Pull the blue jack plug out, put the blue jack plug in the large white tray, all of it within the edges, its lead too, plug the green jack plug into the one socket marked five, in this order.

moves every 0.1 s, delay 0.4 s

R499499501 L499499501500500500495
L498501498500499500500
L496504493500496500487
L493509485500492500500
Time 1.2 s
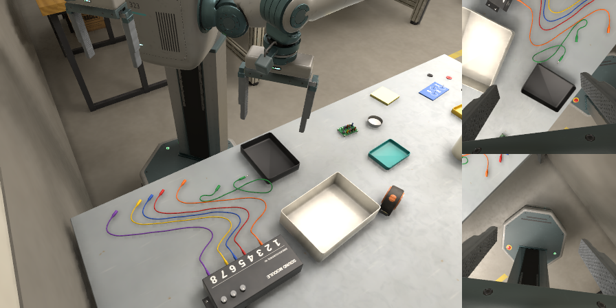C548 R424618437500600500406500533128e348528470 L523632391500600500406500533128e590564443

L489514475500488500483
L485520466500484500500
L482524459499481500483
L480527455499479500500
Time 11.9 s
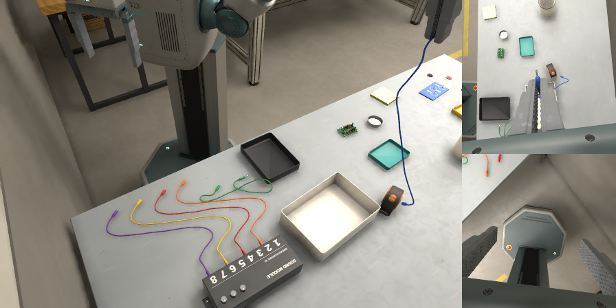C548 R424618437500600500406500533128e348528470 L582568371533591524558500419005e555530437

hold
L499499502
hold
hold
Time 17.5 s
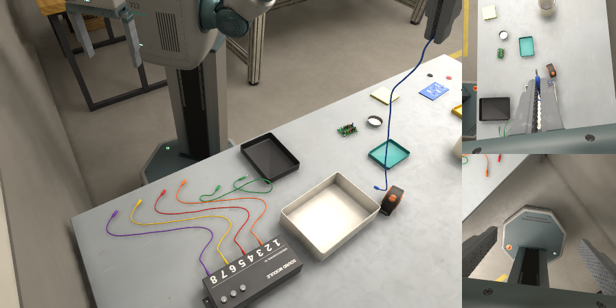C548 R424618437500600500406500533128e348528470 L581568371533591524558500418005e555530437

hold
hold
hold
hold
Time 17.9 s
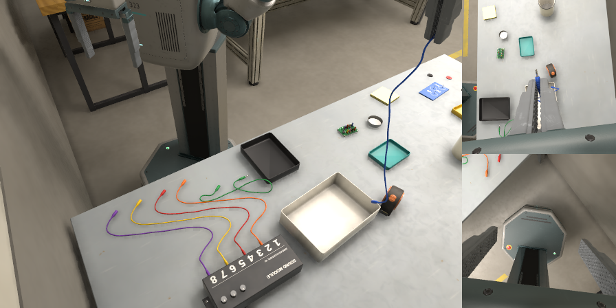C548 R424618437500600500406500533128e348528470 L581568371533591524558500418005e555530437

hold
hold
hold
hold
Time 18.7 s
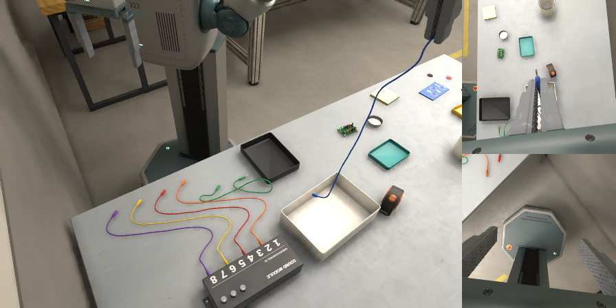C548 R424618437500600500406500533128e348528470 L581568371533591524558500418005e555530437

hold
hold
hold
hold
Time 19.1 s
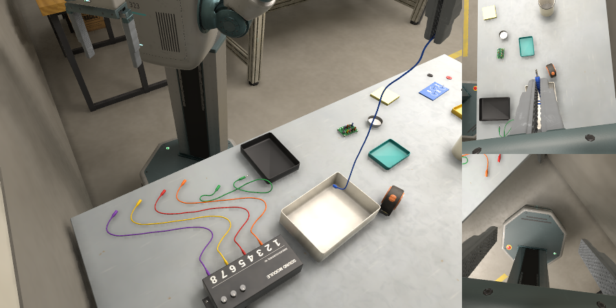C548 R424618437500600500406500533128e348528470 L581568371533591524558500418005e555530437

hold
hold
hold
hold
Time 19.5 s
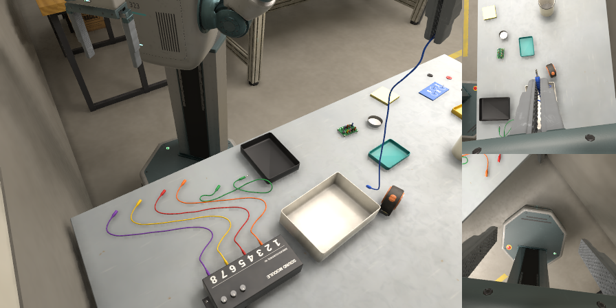C548 R424618437500600500406500533128e348528470 L581568371533591524558500418005e555530437

hold
hold
hold
hold
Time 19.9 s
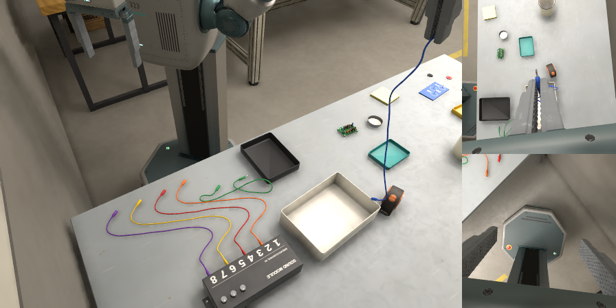C548 R424618437500600500406500533128e348528470 L581568371533591524558500418005e555530437

hold
hold
hold
hold
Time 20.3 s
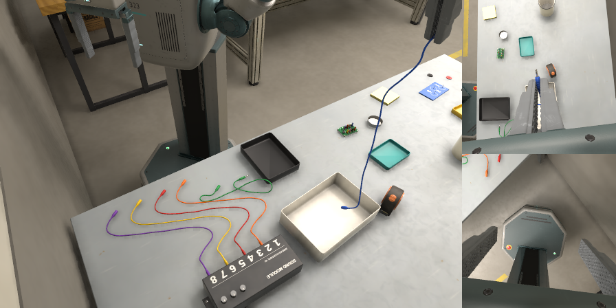C548 R424618437500600500406500533128e348528470 L581568371533591524558500418005e555530437

hold
hold
hold
hold
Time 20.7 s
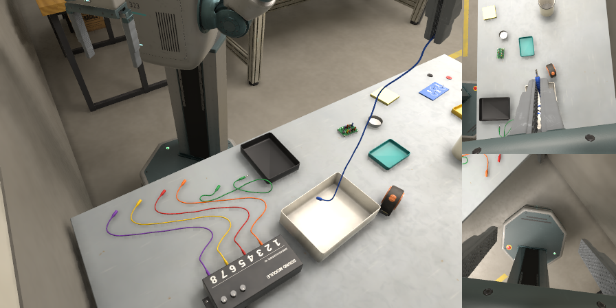C548 R424618437500600500406500533128e348528470 L581568371533591524558500418005e555530437

hold
hold
hold
hold
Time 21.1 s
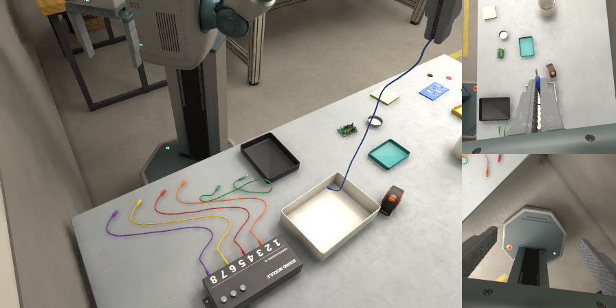C548 R424618437500600500406500533128e348528470 L581568371533591524558500418005e555530437

hold
hold
hold
hold
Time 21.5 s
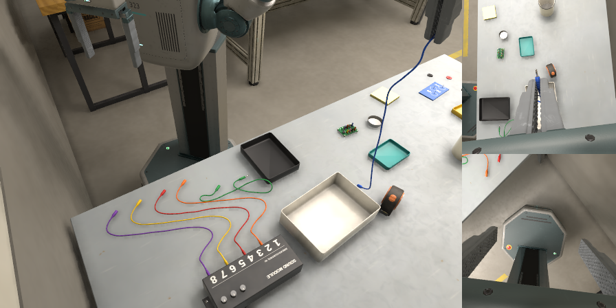C548 R424618437500600500406500533128e348528470 L581568371533591524558500418005e555530437

hold
hold
hold
hold
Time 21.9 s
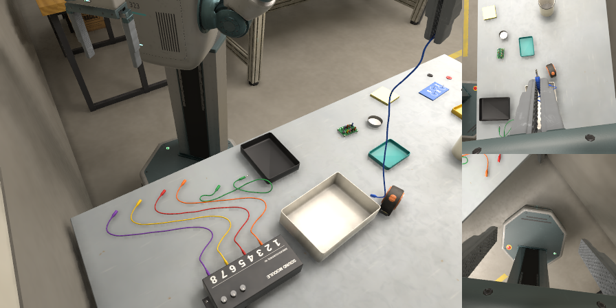C548 R424618437500600500406500533128e348528470 L581568371533591524558500418005e555530437

hold
hold
hold
hold
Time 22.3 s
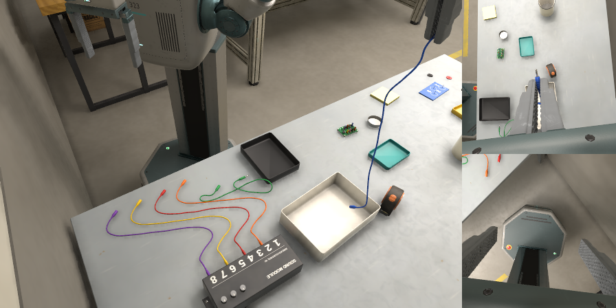C548 R424618437500600500406500533128e348528470 L581568371533591524558500418005e555530437

hold
hold
hold
hold
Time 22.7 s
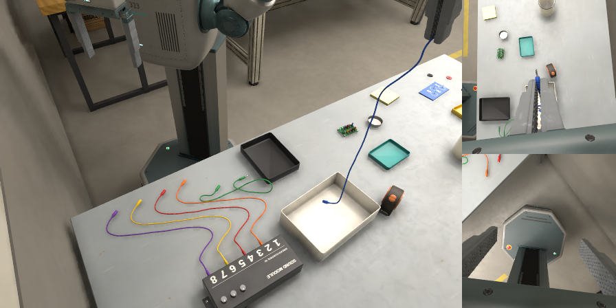C548 R424618437500600500406500533128e348528470 L581568371533591524558500418005e555530437

hold
hold
hold
hold
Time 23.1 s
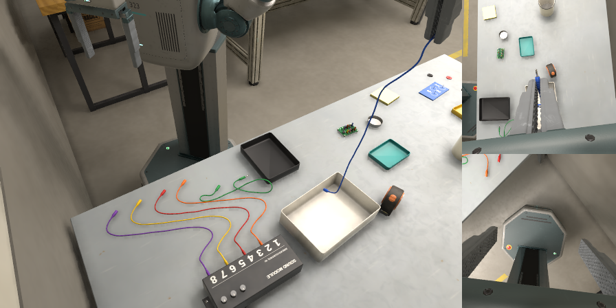C548 R424618437500600500406500533128e348528470 L581568371533591524558500418005e555530437

hold
hold
hold
hold
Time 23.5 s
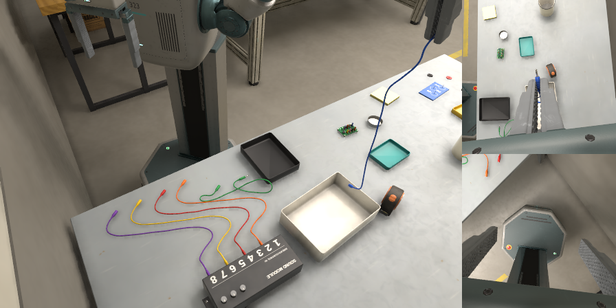C548 R424618437500600500406500533128e348528470 L581568371533591524558500418005e555530437

hold
hold
hold
hold
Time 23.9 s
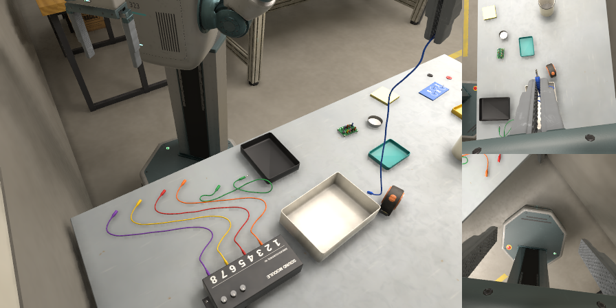C548 R424618437500600500406500533128e348528470 L581568371533591524558500418005e555530437

hold
hold
hold
hold
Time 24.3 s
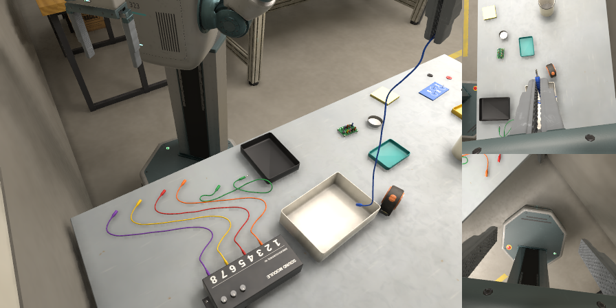C548 R424618437500600500406500533128e348528470 L581568371533591524558500418005e555530437

hold
hold
hold
hold
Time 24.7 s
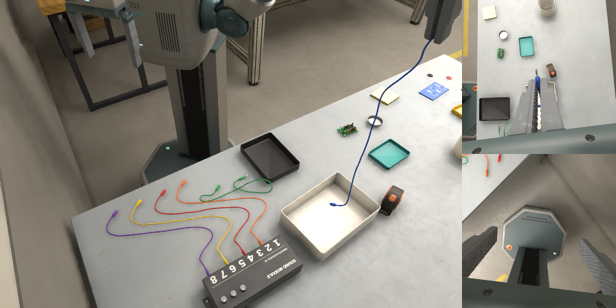C548 R424618437500600500406500533128e348528470 L581568371533591524558500418005e555530437

hold
hold
hold
hold
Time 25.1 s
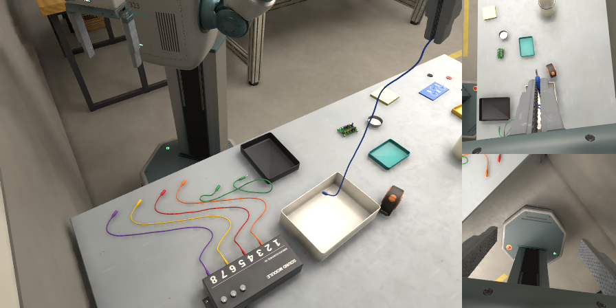C548 R424618437500600500406500533128e348528470 L581568371533591524558500418005e555530437

hold
hold
hold
hold
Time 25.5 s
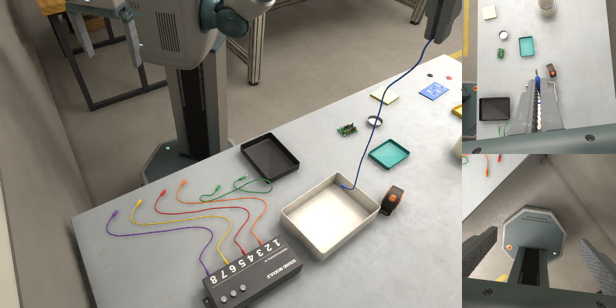C548 R424618437500600500406500533128e348528470 L581568371533591524558500418005e555530437

hold
hold
hold
hold
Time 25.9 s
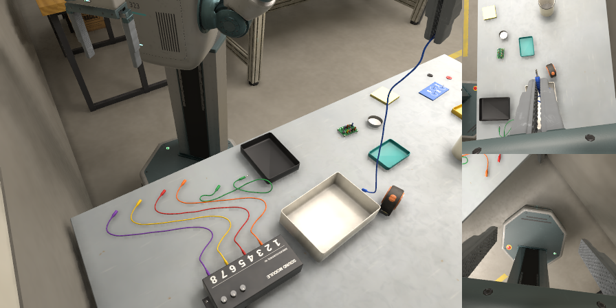C548 R424618437500600500406500533128e348528470 L581568371533591524558500418005e555530437

hold
hold
hold
hold
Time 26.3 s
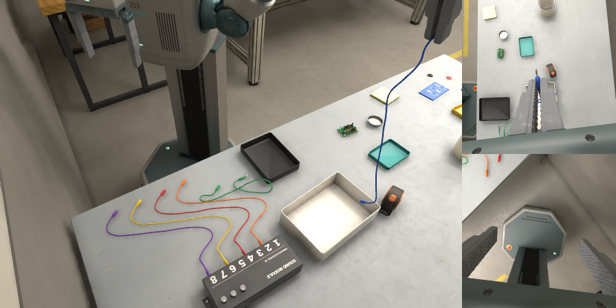C548 R424618437500600500406500533128e348528470 L581568371533591524558500418005e555530437

hold
hold
hold
hold
